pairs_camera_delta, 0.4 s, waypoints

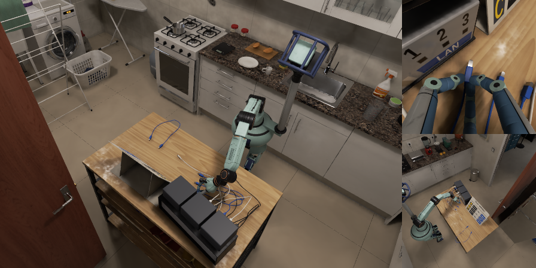R -10 358 1784, -67 47 58, 35 -49 80, 5, tips 0 -17 146, 7 5 146, -3 5 142. Base. Camera 1574, 6 -69 -72

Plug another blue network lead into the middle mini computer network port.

position x=+1 y=-4 z=-4 rotation rx=-0.2 ry=-0.1 rz=-0.1 grip=-5 thumb thumb_x=+0 thumb_y=+16 thumb_z=-9 index index_x=-18 index_y=-12 index_z=-14 middle middle_x=+10 middle_y=-9 middle_z=-8 | base forward=+0 left=+0 turn_left=+0.0
